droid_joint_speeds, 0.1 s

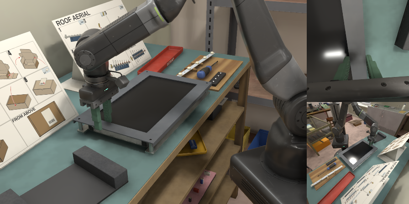R joints -67 39 81 0 60 28, 325 450 54, 0 0 -100, -63 78 0, 34. Torso joints 354. Base. Camera -507 599 549, 83 -30 -47, -36 -93 -4

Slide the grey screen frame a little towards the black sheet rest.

[-0.16, 0.06, -0.13, 0.00, 0.07, 0.16, 0.78, 0.000, 0.000, 0.000, 0.00]
